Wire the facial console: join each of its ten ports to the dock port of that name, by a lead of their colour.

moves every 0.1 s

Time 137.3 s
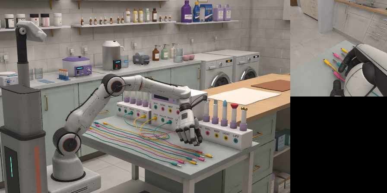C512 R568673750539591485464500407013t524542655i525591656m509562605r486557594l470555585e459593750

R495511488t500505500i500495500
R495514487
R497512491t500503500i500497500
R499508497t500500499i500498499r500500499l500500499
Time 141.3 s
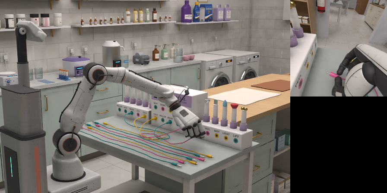C512 R570668768536591521547502412000t524553654i526580656m510564589r486560580l469559572e438577740

R503498512501483500500
R505499513500483500500
R509501516500485500500
R511504517501488500500
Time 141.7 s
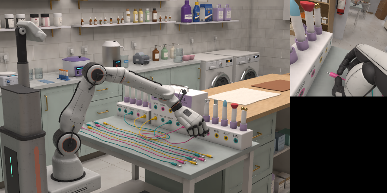C512 R573669775530591529567502425000t524553654i526580656m510564589r486560580l469559572e438576739

R512506516501492499500
R511505513
R506503507t502508496i501492496r499501499
R502500502
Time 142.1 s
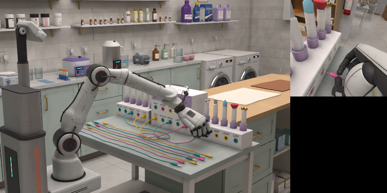C512 R576671779529591531570502429000t524553654i526580656m510564589r486561579l469559572e442579741

hold
hold
R500499502499496501500
R501498504498494502500
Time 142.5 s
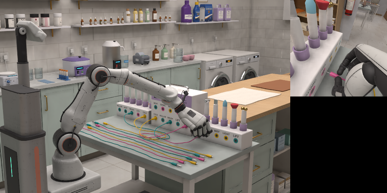C512 R577671780527591531573502431000t524553654i526580656m510564589r485561579l469559572e442579741

R501498503499496501500
R500499501
R501500501
R502499502
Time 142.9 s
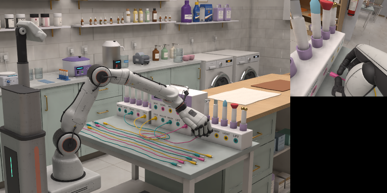C512 R577671781525591531574502433000t524553654i526580656m510564589r485561579l469559572e443579741

R502499503
R502499503
R503498504
R504498504
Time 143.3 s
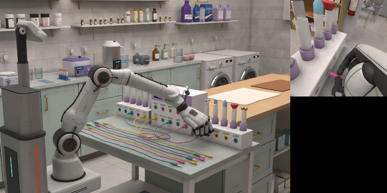C512 R579671782525592531574502433000t524553654i526580656m510564589r485561579l469559572e444580742

hold
Rt502509496
R500498500500499500500
hold
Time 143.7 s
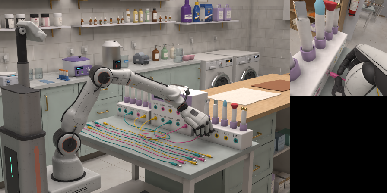C512 R579671783525592531575502433000t524553654i526580656m510564589r485561579l469559572e445581742

R500499500500500500500
Rt503511495i502490494
R500499501t503517492i503484491r500500501l501500501
R501498502t504518491i504483490
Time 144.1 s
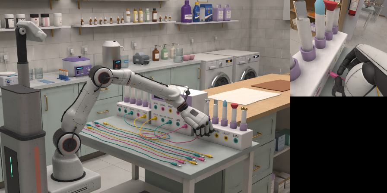C512 R579671783525592531574503433000t524553654i526580656m510564589r485561580l469559573e445581742

R502498503t504519491r500501500
R503498505i502482489
R502499507i496481488l500500499
R503500507i497482489
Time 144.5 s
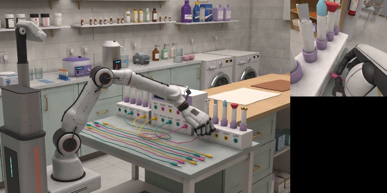C512 R580671784525592531574503433000t523553655i528580656m510564589r486561580l469559573e446581743

R503500505
R503499504t505520489i503483491
R503499504
hold
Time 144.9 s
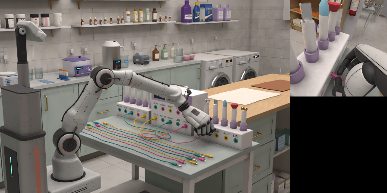C512 R581671785525592531574503433000t524553656i526580657m510564589r486561580l468559572e447582743

hold
hold
R500499501t503510495i502491496
R499499499t499500500i500499500
Rt500499500i500501500
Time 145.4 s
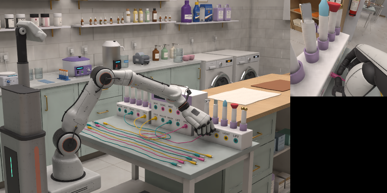C512 R581671785525592531574502433000t524553656i526580657m510564589r486561580l468559572e447582743

Rt500498500i500502500
Rt500497500i500503500
R498500498t500496500i499503500
R493500494t500493500i499507500m500498506r500497504l501498504
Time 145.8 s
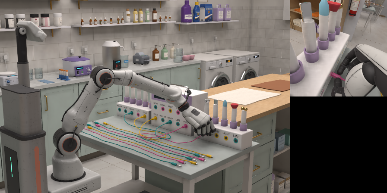C512 R581671785525592531574502433004t524549656i525583657m510564590r486561580l468559572e447582743

R489500490t501505499i500497500m499498516r500496514l502496513
R490499490t501508499
R493500492
R496500496t500504500i501494500
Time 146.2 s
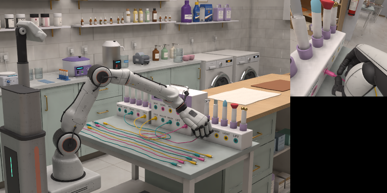C512 R577672781525592531574502433000t525555655i526580657m509562605r486557593l470555585e444580741

R498499499t500503500m500500501
Ri501494500
Rt500504500i501494499
Rt500505499
Rt500501499i500499499
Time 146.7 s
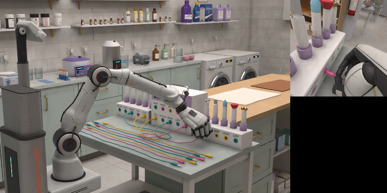C512 R577672781525592531574502433000t525557656i527576658m509562605r486557593l470555585e443579741

R501498502t500503498i500495497m500500499r500500499l500500499
R503498504t500505497i500494496m500500496r500500496l501500496
R504498505i501493496m500499495
R504498507t501506497m500500495r500500496l501501496
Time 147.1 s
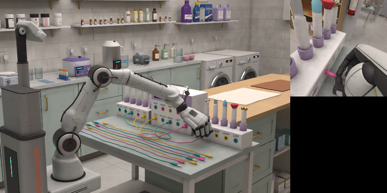C512 R578672782525592531574503433000t523556655i526575658m509561601r486557590l470555581e444580742

R505498508t502507497i502492496m500500495r500500496l501501496
R505498508m500500496r500501496
R504498507t505508496i502491495m500500496r500501496l500501497
Rm500500496r500501496l500501497
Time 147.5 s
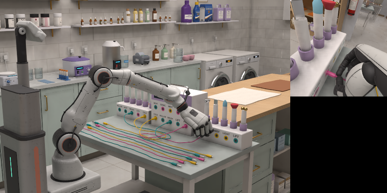C512 R579671782525592531574503432000t521556655i527576658m509562595r486558585l470557577e445581742

Rt505509496i502490494m500500496l500501497
Rt505510496i502489494m500501497r500501497l500501498
Rm500501498
R500498503t504504497i500495496m500500502r500500502l500500501
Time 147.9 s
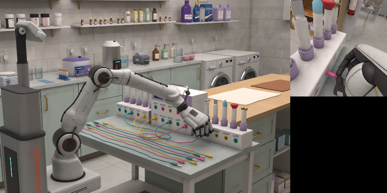C512 R579671782525592531574503433000t521556655i527576658m509563592r486559582l469558574e445581742

R497498498t504494500i499507498m500500508r500500505l501497504
R496499496t504486502i498514498m500499512r500499505l501498508
R496497496t502485501i498515500r500499509l500500505
R494490495t500491500i499508501l500500505
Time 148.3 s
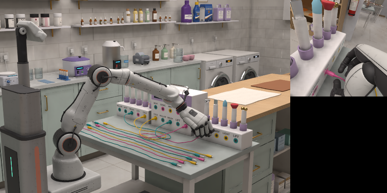C512 R577671781525592531574502433011t525543655i525590656m509561604r486557591l469556581e444580741

R490482493m499501502r500499504
R481477495500497500500r500500502
R472477501500494500500t500501500m500500501l501500501
R463485512500491501500t500501500
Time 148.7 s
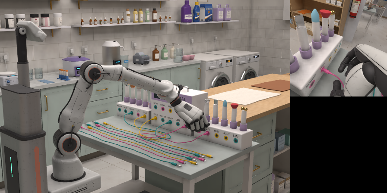C512 R568662781524591533578502438013t524542655i525591657m509562605r486557594l470556584e435575737

R457495521500488501500
R454500526500487501500
R454500527500487501500
R454500527500486502500
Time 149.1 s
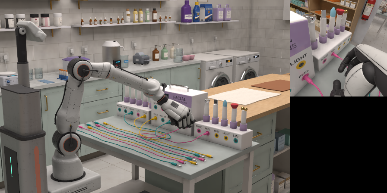C512 R548662792517592536588502453013t524542655i525591657m509562605r486557594l470556584e421571734

R454501527501486502500
R454501527501486501500
R453501527501485501500
R454500527501486502500
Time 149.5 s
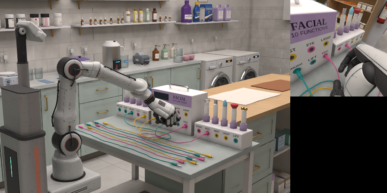C512 R528662804508592539596503472013t524542655i525591657m509562605r486557594l470556584e411569729

R454500527501486502500
R454501528500486502500
R455501528500486502500
R454501528501485502500
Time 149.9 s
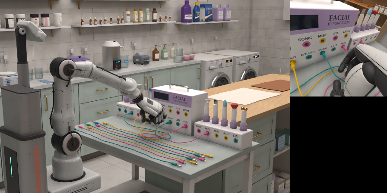C512 R508662816499592540600504492013t525542655i525591657m509562605r486557594l470556584e404568724

R454500528501485501500
R454500528501486501500
R454501528501486502500
R454501527501486502500
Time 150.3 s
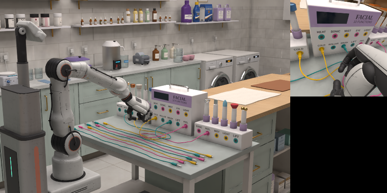C512 R490662827492592539599504510013t525542655i525591657m509562605r486557594l470556584e400569720

R455501528501486502500
R454501529501486502500
R454501528501485502500
R453500528501485502500
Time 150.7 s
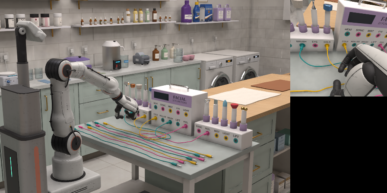C512 R470663839483591537595505530013t524542655i525591657m509562605r486557594l470556584e400569718

R453500529501486502500
R454500529501486501500
R454500528501486501500
R453500528501486502500
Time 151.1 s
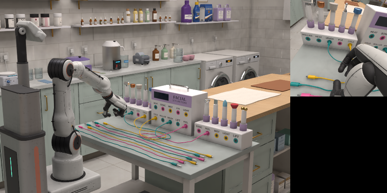C512 R450663851476591533587506549013t524542655i525591657m509562605r486557594l470556584e402568720

R454500529501486502500
R455502528501486502500
R456504528501487502500
R463510524501490501500
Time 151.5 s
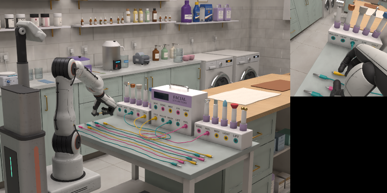C512 R428665864468591527574507566013t525542655i525591657m509562605r486557594l470556584e404568727

R472516519501493501500
R482519513501496502500
R490516508
R496509504501499501500
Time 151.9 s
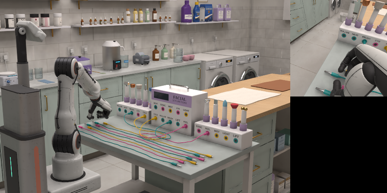C512 R421672869466591525571507570013t524542655i525591657m509562605r486557594l470556584e406569734

R499503501
hold
hold
R500499499
R500500499t500502500i500497500
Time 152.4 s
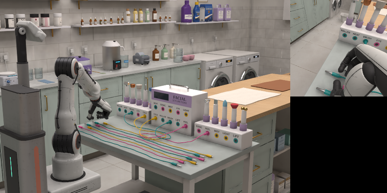C512 R421672870466590525571507571012t525542655i525591657m509562605r486557594l470556584e406569735

R503504502500501500500t500501499i500498499
R506509506t500504498i500496498m500500498r499500497l500500498
R507512507t500503500i500497500m500500501r499500500l500500501
R507513507t500501500i500497500m500501500r500500499l500500499
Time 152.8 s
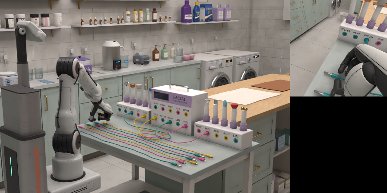C512 R423676872466591525571507570007t525546654i525588656m509561604r486557593l470556583e407570739

R505513504500501500500t500499501i500499501m500500501r500500501l500500501
R502511501t500499500i500499500
R501507499t500503499i501496498m500500498r500500498l501500499
R501503499t500504500i501495500m500500501r500500501l501500501
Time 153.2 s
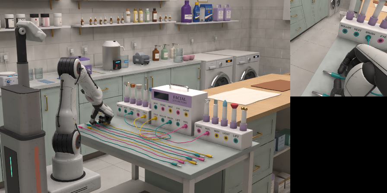C512 R424681873466591525572507569005t525547654i526585655m509561604r486557593l470556583e408570743

R501501499t500504501r500500501
Rt500503501i500497501l500500501
Rt500503500i500495500
Rt500504500i500495500
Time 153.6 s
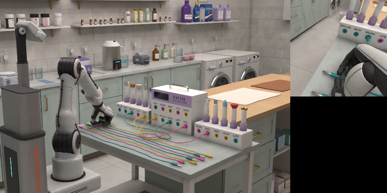C512 R424682873466591525572507569000t525551655i526580657m509561606r486557594l470556585e408570743

Rt500504500i501495500
Rt500501499i500498499m500501499
Rt500502498i500497497m500501497r500500497l500500498
Rm500500496r500500496l501500496
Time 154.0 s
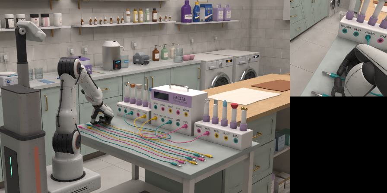C512 R424682873466591525572507569000t524551654i526578656m509562603r486557592l469556583e408570743

R500499499t501505498i501496498m500500495r500500496
R500493499i501495499m500500496r500501496l501501497
R501485498m500500496r500501497l500501497
R503475496501502500500t501506498i501494498m500500496r500501497l500501497
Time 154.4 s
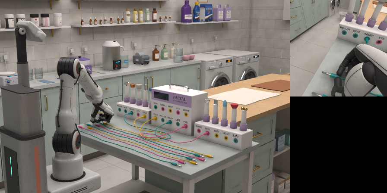C512 R425678873466591526572507569000t525551655i526578657m509562598r486558588l470557579e407570741

R505468494500504500500t501507497i501494497m500500496r500501497l500501497
R508464490500509500500
R511462487500514500500t501509496i501492496m500501497r499501497l500501498
R512463485500517500500
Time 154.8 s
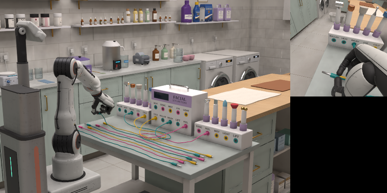C512 R429662869471590532582507557000t525552655i526578657m510563594r486559584l469558576e405569731

R512467485499518500500t501510496i502491495m500501497r500501497l500501498
R514469485499518500500
R516470485500518499500m500500497r500501497l500501498
R519473483500518499500
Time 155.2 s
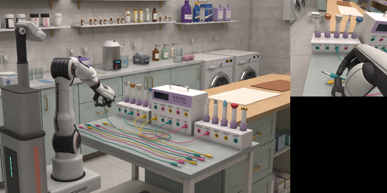C512 R435649863481590539595507532000t525552655i527578657m510563590r486560581l469559573e404568723

R523478481499518500500r499502498l501500498
R529485479499518500500
R534491477499519499500
R540499475499518499500
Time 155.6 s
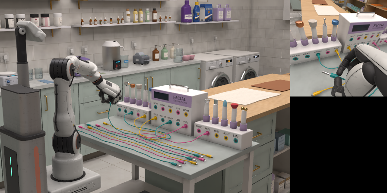C512 R447644855490590542599507509000t525552655i527578657m510563590r485561580l469559572e403568720

R543506474499516499500
R544511474499514499500
R544513474500514499500
R545514474499514499500
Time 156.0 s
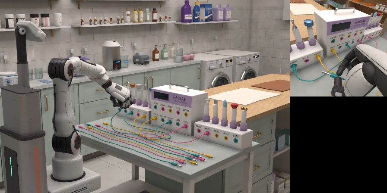C512 R466647844500590543599507487000t525552655i527578657m510563590r485561580l469559572e402568719

R544513475499514499500
R544513475499514499500
R545514474500514499500
R545514474500514499500
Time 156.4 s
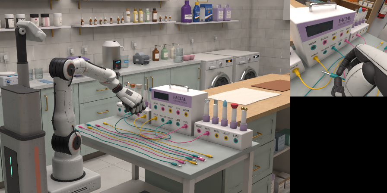C512 R488654832509590542594507465000t525552655i527578657m510563590r485561580l469559572e403568723

R545514474499514499500
R544513475499514499500
R544513474499514499500
R544513475499514499500
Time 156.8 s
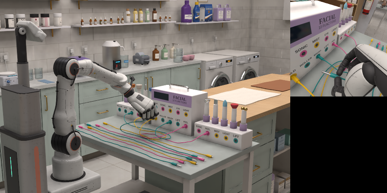C512 R505658822516591539586506450000t525552655i527578657m510563590r485561580l469559572e407568729

R544513475500514499500
R545514476500514499500
R543513479499513498500
R539514489499511499500
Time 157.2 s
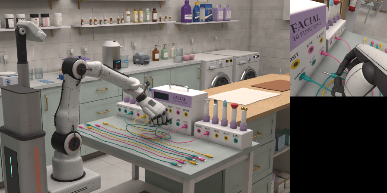C512 R526665811524591534573506432000t525552655i527578657m510563590r485561580l469559572e415570737

R532513501500507499500
R524512507
R515508509
R507504506
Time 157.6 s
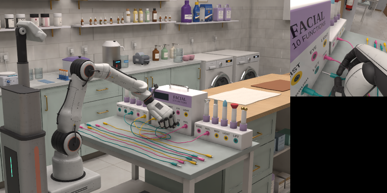C512 R535669814526591533571506429000t525552655i527578657m510563590r485561580l469559572e424573744

hold
hold
hold
hold
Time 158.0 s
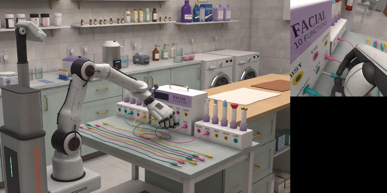C512 R536670815527590533570505429000t525552655i527578657m510563590r485561580l469559572e424573745

hold
hold
hold
hold
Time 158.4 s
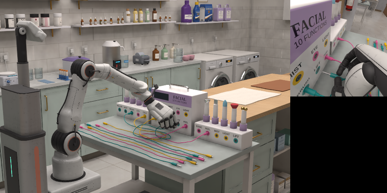C512 R536670815527590533570505429000t525552655i527578657m510563590r485561580l469559572e424573745

hold
hold
R502498502497503502500
R503497505495506504500
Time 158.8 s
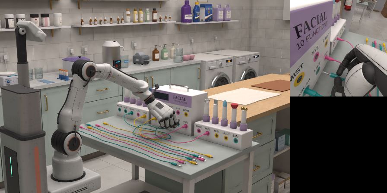C512 R536669815526592530568505427000t525552655i527578657m510563590r485561580l469559572e425574746

R503499506496505504500
R503500504t502510495m500501499r500500499
R503499502
R502499501
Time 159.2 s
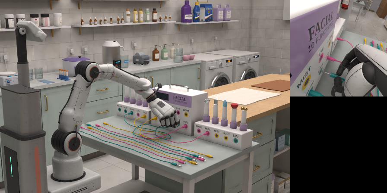C512 R537670817524593527566505425000t525552655i527578657m510564589r485561579l469559572e429576750

R502499502
R503499503
R504498504
R504499503
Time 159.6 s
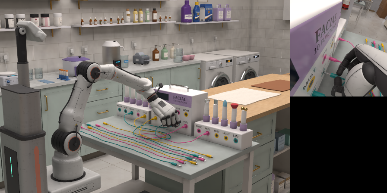C512 R539669819524593527566505425000t525552655i527578657m510564589r486561579l469559572e430577751

R504499504
R504499504
hold
hold
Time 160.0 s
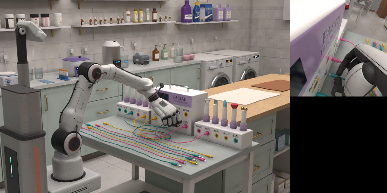C512 R540670820524593527566505425000t525552655i527578657m510564589r486561579l469559572e431578753

hold
hold
R500499499
hold
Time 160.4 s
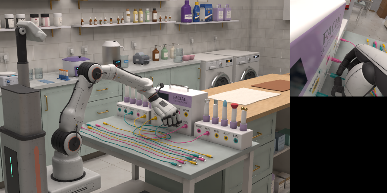C512 R540669820524593527566505425000t525552655i527578657m510564589r486561579l469559572e431578753

Rt501506497i500494497l500501500
R498499498t500501500i500499500l500500501
R498499497t500499500i500501500l500499500
Rt500498500i501502500l501500500
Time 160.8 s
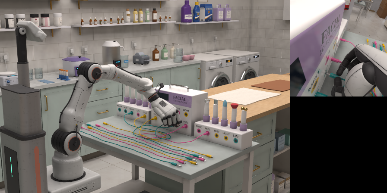C512 R540669819524593527566505425000t525551655i526579657m510564589r486561579l468559572e431577753

R497499497t500498500i500503500
R494500495t500497500i500503500
R492500493t500506499i500494499m499498517r500496515l501496513
R493500494i500494499
